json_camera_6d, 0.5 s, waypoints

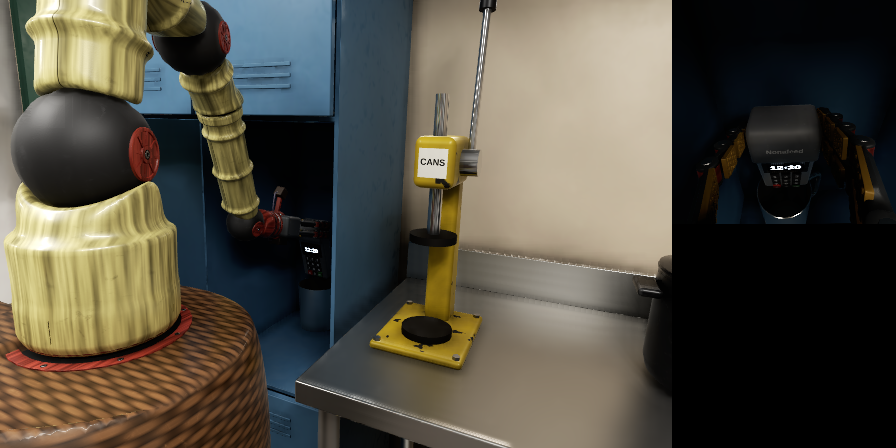R -69 11 1224, 47 5 88, 87 12 -48, 79. Camera 404, 2 -98 -22
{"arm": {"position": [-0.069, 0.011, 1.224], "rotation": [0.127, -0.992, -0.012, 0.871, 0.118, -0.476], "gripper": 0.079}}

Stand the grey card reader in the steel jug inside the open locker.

{"arm": {"position": [-0.059, 0.086, 1.276], "rotation": [0.205, -0.966, 0.156, 0.871, 0.108, -0.479], "gripper": 0.064}}
